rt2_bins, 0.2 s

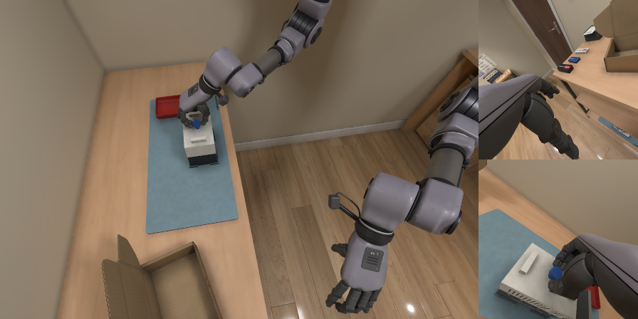R 475 -392 151, 0 2 -100, 72 -69 -1, 26, tips 15 26 124, 22 68 125, 5 67 126, -11 40 66, -27 38 59. L 599 164 162, 10 -3 -99, -90 -43 -7, 96, tips 15 12 123, 26 -105 124, 5 -106 125, -16 -106 122, -40 -102 103. Base. Camera 782 39 749, -41 -33 -85, -63 77 0

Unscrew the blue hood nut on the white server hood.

0 129 128 128 127 127 41 183 128 128 128 128 128 128 128 128 128 128 128 128 128 128 128 128 128 128 128 128 128 0 128 128 128 128 128 128 128 128 128 128 128 128 128 128 128 128 128 128
